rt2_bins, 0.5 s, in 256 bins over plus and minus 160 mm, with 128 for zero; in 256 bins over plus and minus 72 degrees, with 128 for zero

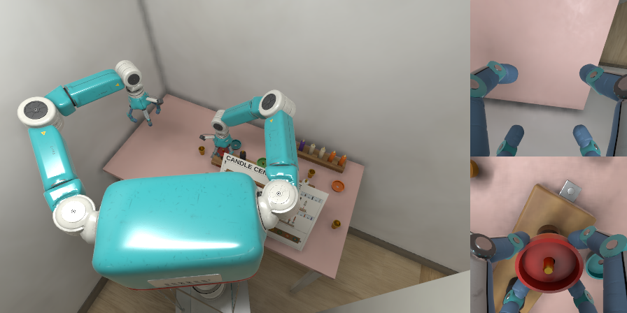R 472 -128 95, 0 0 -100, 69 -73 0, 51, tips 0 -32 123, 32 0 123, 0 33 123, -33 0 123. L 503 169 334, 1 0 -100, -92 -39 -1, 78, tips 0 45 123, 45 0 123, 0 -45 123, -45 0 123. Base. Camera -262 -121 1177, 54 -5 -84, -9 -100 0

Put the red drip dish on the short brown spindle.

0 128 128 125 128 128 128 181 128 128 128 128 128 128 128 128 128 128 128 128 128 128 128 128 128 128 97 128 128 128 128 128 128 128 128 128 128 128 128 128 128 128
